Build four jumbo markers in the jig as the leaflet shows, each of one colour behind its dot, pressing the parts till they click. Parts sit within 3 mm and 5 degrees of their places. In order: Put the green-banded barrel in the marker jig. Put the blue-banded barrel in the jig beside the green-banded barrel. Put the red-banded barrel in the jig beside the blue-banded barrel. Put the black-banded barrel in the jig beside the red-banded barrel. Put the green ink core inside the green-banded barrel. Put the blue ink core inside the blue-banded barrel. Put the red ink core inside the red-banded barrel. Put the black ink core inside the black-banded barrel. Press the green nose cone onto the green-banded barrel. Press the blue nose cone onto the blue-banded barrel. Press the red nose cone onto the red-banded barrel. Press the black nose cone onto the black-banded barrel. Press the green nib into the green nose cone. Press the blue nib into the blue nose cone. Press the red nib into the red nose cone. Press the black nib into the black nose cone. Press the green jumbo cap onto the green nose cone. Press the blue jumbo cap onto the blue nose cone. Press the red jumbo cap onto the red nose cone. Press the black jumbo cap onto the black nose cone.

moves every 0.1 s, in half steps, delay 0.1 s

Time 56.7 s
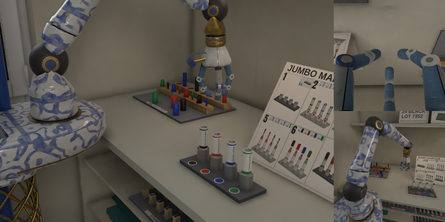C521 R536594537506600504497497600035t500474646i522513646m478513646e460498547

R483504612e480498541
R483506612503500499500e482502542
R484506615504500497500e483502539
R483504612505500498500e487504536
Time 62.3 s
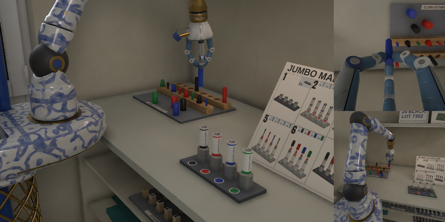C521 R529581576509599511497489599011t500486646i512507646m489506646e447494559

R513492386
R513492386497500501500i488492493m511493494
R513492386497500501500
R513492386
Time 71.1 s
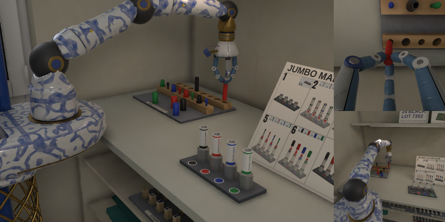C521 R555600605503600501497499600011t500485646i510506646m488507646e476532577

R484442419
R479460401
R479474392499500502500
R480484390
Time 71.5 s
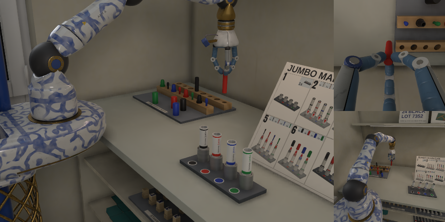C521 R552591588503600502497498600011t500485646i510506646m488507646e471520573

R479486388
R479488388499500502500
R479488388
R479490388
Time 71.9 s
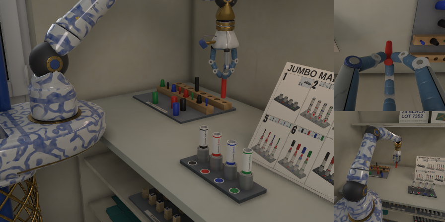C521 R546588561502600502497498600011t500485646i510506646m488507646e465506561

R479488388e489476463
R481488388
R480488390m511492493
R479488388
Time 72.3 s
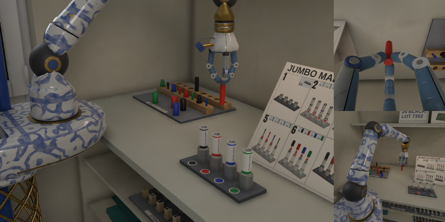C521 R542586541502600502497498600011t500485646i510506646m488507646e463502555

R479488388
R480490390
R480490390
R479488388
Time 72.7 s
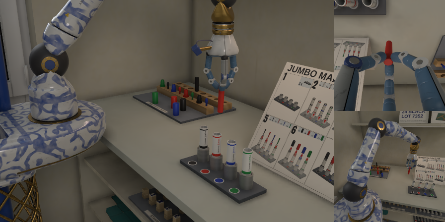C521 R537584517501600502497498600011t500485646i510506646m488507646e462499545

R479488388
R481490393e514508462
R483494403
R487506427500500500500
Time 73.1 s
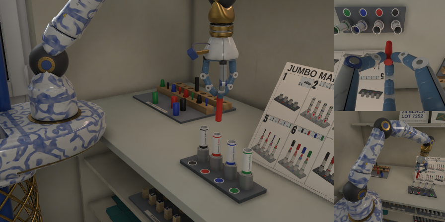C521 R532581491501600502497498600011t500485646i510506646m488507646e464500534

R490514453
R497510479
hold
R500500500
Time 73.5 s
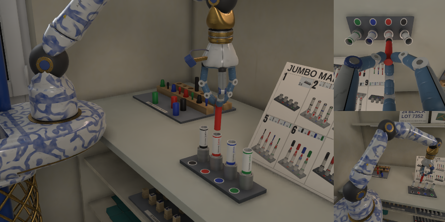C521 R530583485501600502497498600011t500485646i510506646m488507646e466502531

hold
hold
R498504504496500498500
R495510506494500495500
R496514505
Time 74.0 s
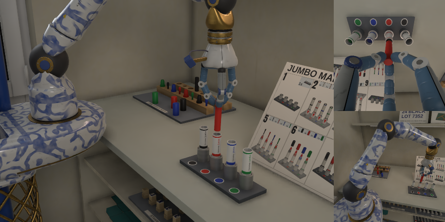C521 R530584485503600500497501600011t500485646i510506646m488507646e464500532

R499514502
R503518499
R500524500
R498536499
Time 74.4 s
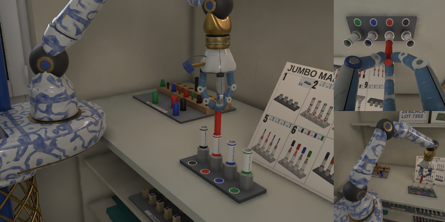C521 R530588485503600499497501600011t500485646i510506646m488507646e465501532

R500546500
R502550501
R500550500
R501544498
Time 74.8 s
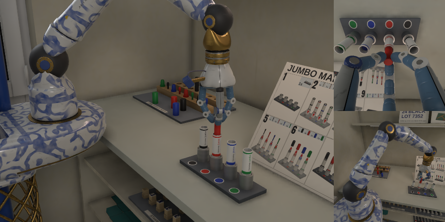C521 R530598485503600499497501600011t500485646i510506646m488507646e467503532

R501534498
R498518499
hold
hold
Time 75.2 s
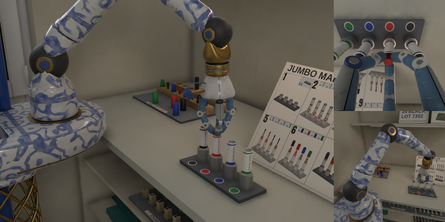C521 R530604485503600499497501600011t500485646i510506646m488507646e470505531

hold
R502500501t500507497i490495495m508493495
R502502501t500502499i497498498m503498498
Rt500499500i501500500m500501500
R500500500t500499500i501501500m499501500
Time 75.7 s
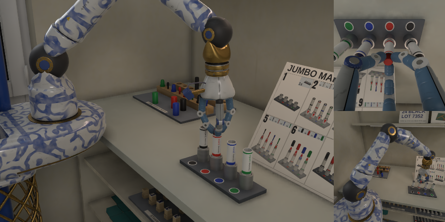C521 R530604485503600499497501600012t500484646i511506646m487507646e470505531

R500484504t500499500i501501500m499501500
R499464515t500498500i502501500m498501500
R499458544t500494500i506504500m495503500e479480530
R498464572t500491500i510506500m493504500
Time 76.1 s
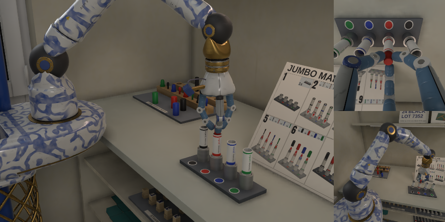C521 R530600487503600499497501600016t500482646i512507646m486509646e468504532

R499480598t500494500m493504500
R498496608
R499504615502500501500
R499506615
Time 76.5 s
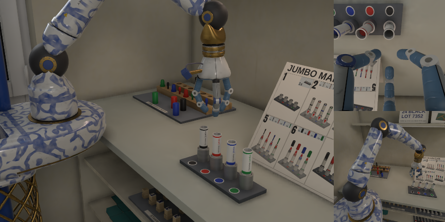C521 R530596509504600499497501600034t500475646i522512646m478513646e461498544

R498506615e482496547
R498506615504500502500e484500546
R499506615
R500506614
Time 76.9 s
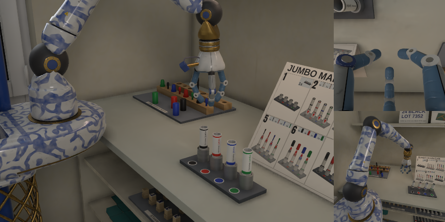C521 R531597530504600500497500600035t500475646i522513646m478513646e458498551

R500506614
R499506615503500499500
R498506615
R499506613
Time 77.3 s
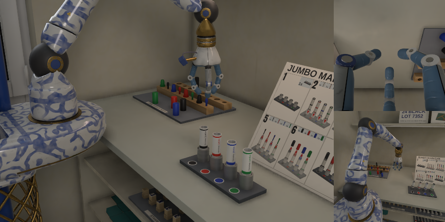C521 R531598555504600501497500600035t500475646i522513646m478513646e456499560

R499506615504500500500e497520547
R500506614
R499506613
R499506613
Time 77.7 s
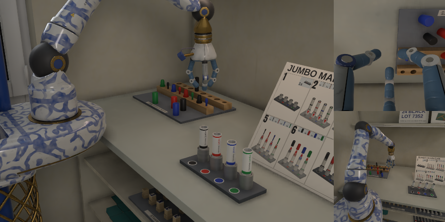C521 R532600580504600502498498600035t500475646i522513646m478513646e455503570

R499506613
R499506615503500499500
R499506615
R500506614
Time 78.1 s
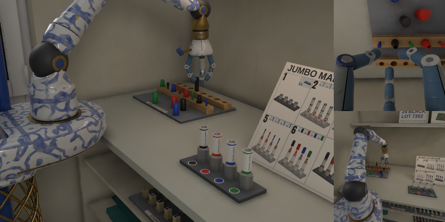C521 R532601604504600503498498600035t500475646i522513646m478513646e456510579

R499506613e510554547
R499508611e513564546
R500508609e520574541
R502510601e528580534
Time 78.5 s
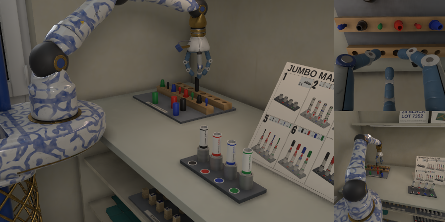C521 R532602629504600503498497600035t500475646i522513646m478513646e459522589

R502516574e524570523
R500522545
R502514519
R502504505
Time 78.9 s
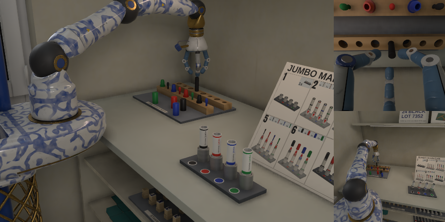C521 R532606646505600503498497600035t500475646i522513646m478513646e464538595

hold
R500498500502500501500
hold
hold
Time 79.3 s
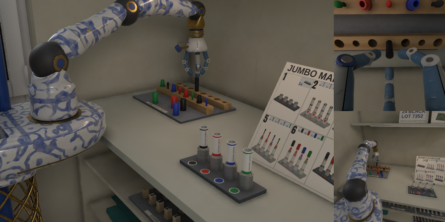C521 R532606646504600504498496600035t500475646i522513646m478513646e464538595

R504514502t500502500i498499500m501499500
R505526503t500504500i496498500m503498500
R504526502
R500520500t500504500i496498500m503498500
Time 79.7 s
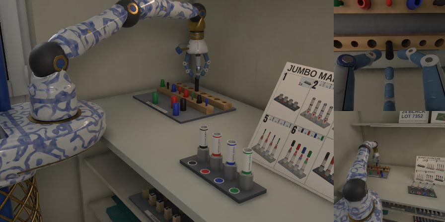C521 R533610646504600504498496600031t500477646i520512646m479512646e465541595

Rt500504500i496498500m504498500
Rt500504500i496498500
Rt500504500i496498500m504498500
R500500500t500504500i496497500m504498500
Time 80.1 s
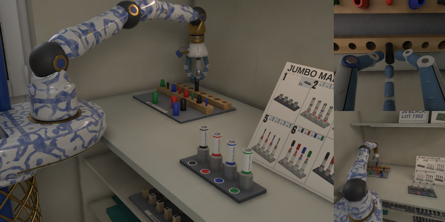C521 R533612646504600504498496600022t500482646i516510647m483510646e465541595

Rt500504500i496497500m504498500
R500496500t500504500i496497500m504498500
R500478500t500499500i499500500m504497500
R501456498t500502499i496498497m503498498
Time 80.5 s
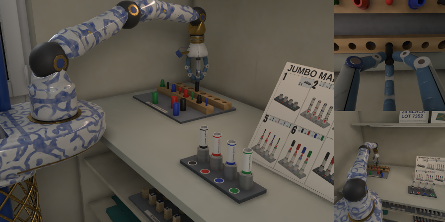C521 R533611647504600504498496600014t500486647i513507647m486508647e465540595

R500436487t500507497i490494494m508495495
R498424472t500508496m508495495
R496428445
R496444418m508496496
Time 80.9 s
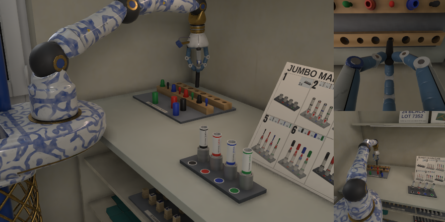C521 R533597642504600504498496600012t500486646i512507646m487507646e462529591

R494460397t500507497i490494495m509495495
R494474388t500508496i489493494m510494494e465420458
R493482386t500509496i488493493m511494494e469432458
R493486386t500510495m512494493e475442455
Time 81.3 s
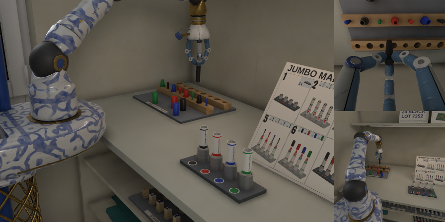C521 R532590624504600505498495600012t500486646i512506646m487507646e456515585

R494488384i487493493e482450451
R496490385e484456450
R496488385m511493494e488462452
R496488385e490468453
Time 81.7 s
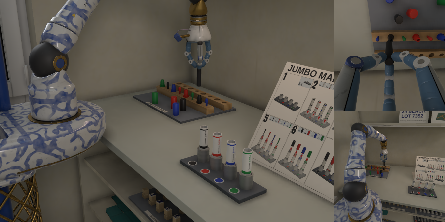C521 R530587596504600505498495600011t500486646i512506646m488507646e451501571

R496488385499498502500e491472454
R496488385
R496488385
R495488386
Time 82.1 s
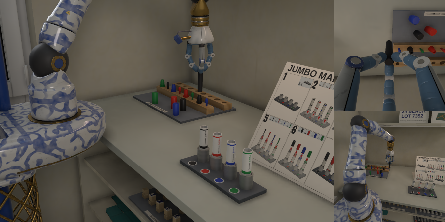C521 R528585571504600505497495600011t500486646i511506646m488507646e449495561

R495488386
R495488386
R495488386
R495488386
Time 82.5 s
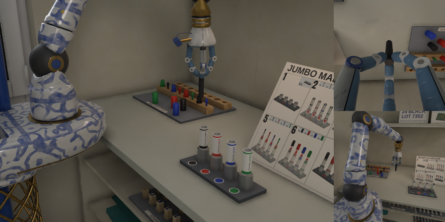C521 R527583550503600505497496600011t500486646i511506646m488507646e448493554

R496488385
R496488385i488492493
R495488386e517504475
R495490386
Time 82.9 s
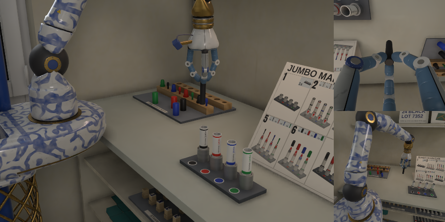C521 R525580526503600504497496600011t500486646i512506646m488507646e449492546

R495498391
R495506400
R497518429
R499526462
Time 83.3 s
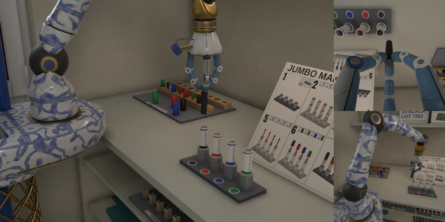C521 R524580502502600504497496600011t500486646i512506646m488507646e454494539

R499518484
R500506496
hold
hold
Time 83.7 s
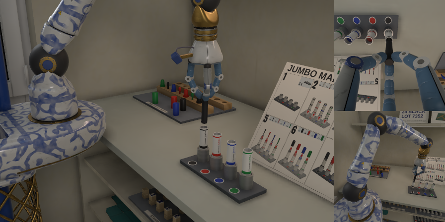C521 R523583497502600504497496600011t500486646i512506646m488507646e457495537

R499504502496500498500
R496510505493500497500
R496512505
R499512502
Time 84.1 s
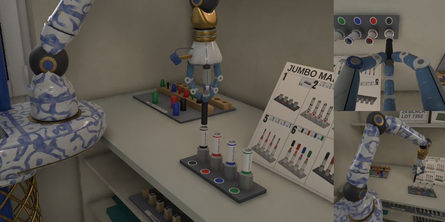C521 R523584497504600501497499600011t500486646i512506646m488507646e456494538

R501518498
R500526500
R500536500
R501544498
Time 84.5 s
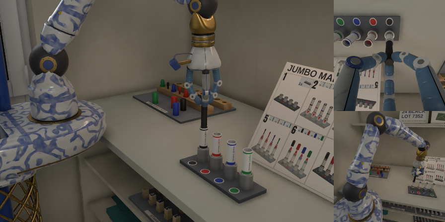C521 R523589497504600501497499600011t500486646i512506646m488507646e457495538

R503550499
R500550500
R500544500
R500534500
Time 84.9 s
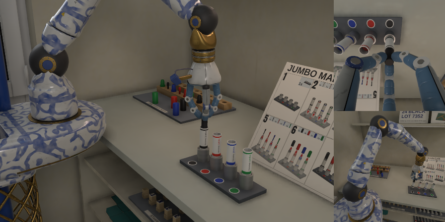C521 R523600497504600501497499600011t500486646i512506646m488507646e462499538

R500518500
hold
hold
hold
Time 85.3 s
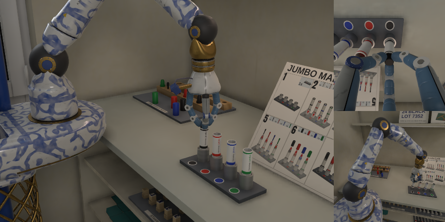C521 R523603497504600501497499600011t500486646i512506646m488507646e463499538

R500502500t500508496i491494495m508495495
Rt500503499i497498499m503498499
R500502500t500499500i501500500m499500500
R500498500t500499500i501501500m499501500
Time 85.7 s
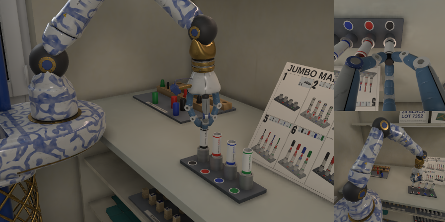C521 R523604497504600501497499600012t500486646i512506646m487507646e463499538

R501480503t500498500i501501500m499501500e494496508
R499460511t500498500i502501500m498501500e480488513
R493452537t500494500i506503500m495503500e466478519
R486454565t500492500i508505500m493504500e455472525
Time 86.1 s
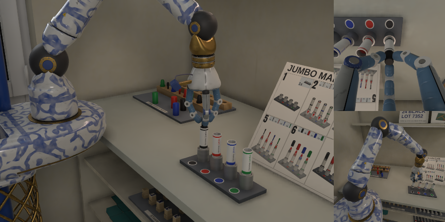C521 R523598499504600500497500600018t500483646i514508647m485509646e459497540

R483468590e453474533
R480486606t500496500
R479500612501500503500
R479508612
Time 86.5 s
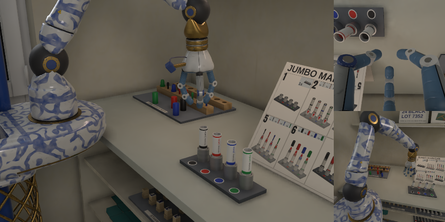C521 R520593519505600500497500600033t500475646i521512647m479512646e449492547

R481512613501502503500
R481512613
R480510610501500503500
R480510610e483504539
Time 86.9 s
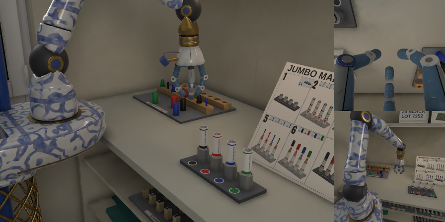C521 R516595540504600500498500600034t500475646i522512647m479512646e445491552

R479512612
R478512614499500502500
R480510610
R482512611501500503500
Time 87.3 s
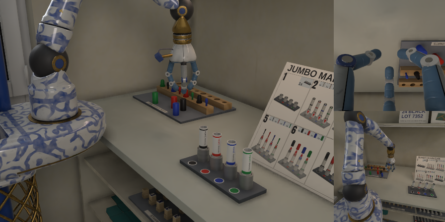C521 R512598567503600500498500600034t500475646i522512647m479512646e441492562

R481512613
R479512612
R479510612e493522550
R480510610501500503500e496526554
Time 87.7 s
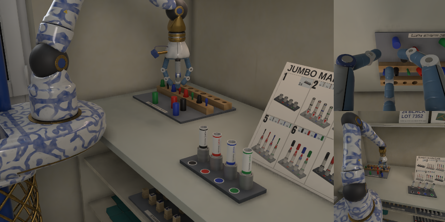C521 R508600591502600500498500600034t500475646i522512647m478512646e440496572

R482512611e499530553
R482512611e498532550
R479512612e497536552
R479510612
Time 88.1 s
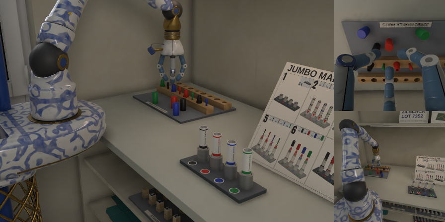C521 R505603612501600499498501600034t500475646i522512647m478512646e440501581

R480512610
R482512611502500501500
R482512611
R482512609
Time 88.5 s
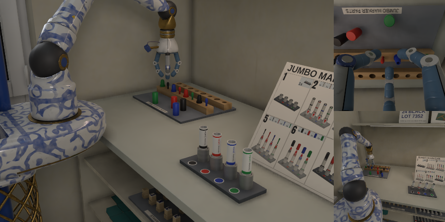C521 R500605640500600499498501600034t500475646i522512647m478512646e440514595

R482518605
R483528594502498501500
R490534566
R496534536
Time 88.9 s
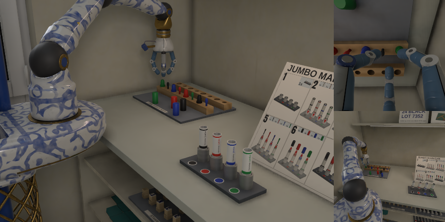C521 R497610661500600499497501600034t500475646i522512647m478512646e443529604

R500520513
hold
hold
hold
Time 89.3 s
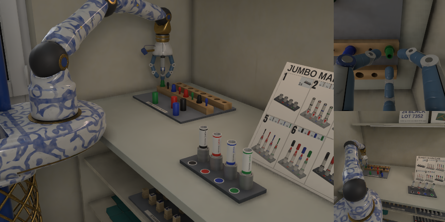C521 R497614664500600500497500600034t500475646i522512647m478512646e444531605

hold
R500500500
R502508501t500504500i495497500m503498500
R502526501
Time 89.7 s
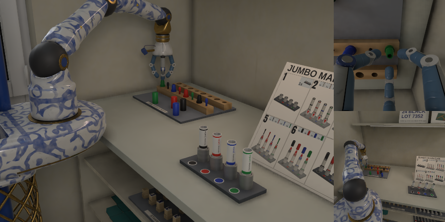C521 R497614664500600500497500600034t500475646i522512647m479512646e444531605

R502534501t500504500m503498500e497518510
R500532500t500504500i495497499m504498500
R499520502t500504500i495497500
R500510500t500504500m504498500
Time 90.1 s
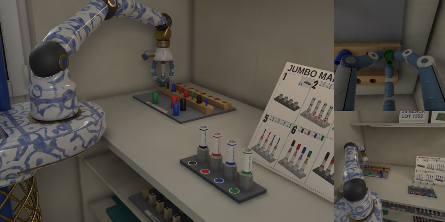C521 R497621664500600500497500600021t500481646i515508646m483510646e444535606

Rt500504500i496498500m504498500
Rt500504500i495497500m504498500
Rt500499500i500500499m504498500
Rt500501500i498499499m500499500
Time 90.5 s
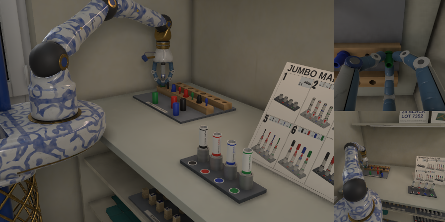C521 R497621664500600500497500600015t500484647i513507648m486508647e444535606

R500488500t500508496i489494494m508495495
R501468498t500514493i482490489m515491490
R503450486t500514493i482489489m517491490
R509438464i484490490m516491491
